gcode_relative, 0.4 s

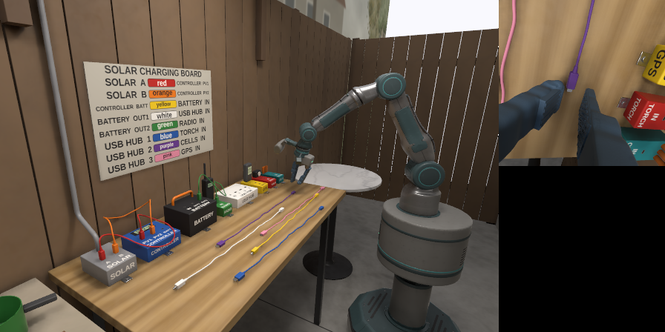R 526 262 72, 25 0 -97, 96 15 24, 23. Base. Camera -200 1393 513, 65 -71 -27, -74 -67 0

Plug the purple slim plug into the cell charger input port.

G91 G1 X4.6 Y8.4 Z-43.9 A-0.5 B0.1 C-0.3 S22.5
